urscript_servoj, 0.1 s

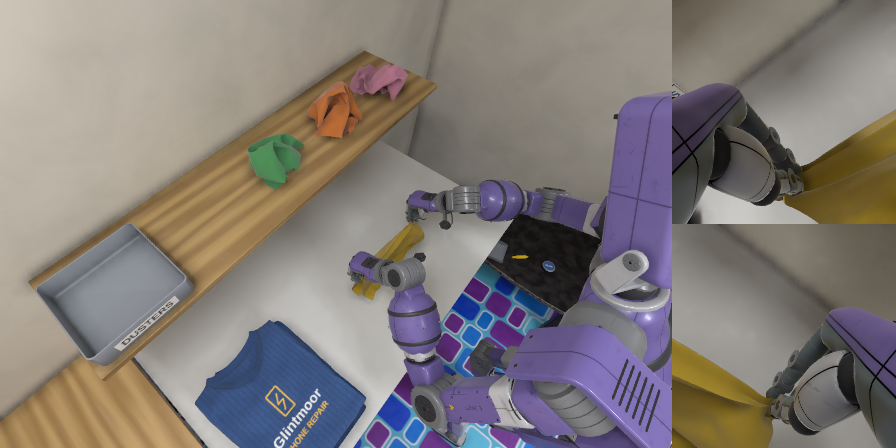R joints 57 37 -44 116 18 -83 50, 521 -136 898, 8 0 -100, 100 0 8, 0, tips 15 43 123, 22 53 126, 5 41 121, -12 47 122. L joints 44 17 -25 116 5 -89 29, 518 119 897, 8 1 -100, -100 0 -8, 0, tips 18 -41 125, 22 -53 126, 4 -49 125, -13 -47 122. Torso joints 449. Base. Camera 288 509 1826, 36 -42 -83, -76 -65 0
servoj([0.9899, 0.6407, -0.7682, 2.0277, 0.3226, -1.4496, 0.8794]) # right
rq_move(255) # right
set_thumb([0.015, 0.043, 0.123]) # right
set_index([0.022, 0.053, 0.126]) # right
set_middle([0.005, 0.041, 0.121]) # right
set_ring([-0.012, 0.047, 0.122]) # right
servoj([0.7685, 0.2886, -0.4286, 2.0223, 0.0851, -1.5619, 0.4983]) # left
rq_move(255) # left
set_thumb([0.018, -0.041, 0.125]) # left
set_index([0.022, -0.053, 0.126]) # left
set_middle([0.004, -0.049, 0.125]) # left
set_ring([-0.013, -0.047, 0.122]) # left
set_torso([0.449])
set_base([0.000, 0.000, 0.0000])

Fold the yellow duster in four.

servoj([0.9872, 0.6338, -0.7717, 1.9982, 0.3123, -1.4214, 0.8739]) # right
rq_move(254) # right
set_thumb([0.022, 0.080, 0.100]) # right
set_index([0.018, 0.024, 0.111]) # right
set_middle([0.006, 0.035, 0.118]) # right
set_ring([-0.012, 0.046, 0.122]) # right
servoj([0.7689, 0.2870, -0.4288, 1.9923, 0.0822, -1.5294, 0.4964]) # left
set_thumb([0.022, -0.085, 0.098]) # left
set_index([0.017, -0.023, 0.110]) # left
set_middle([0.005, -0.037, 0.118]) # left
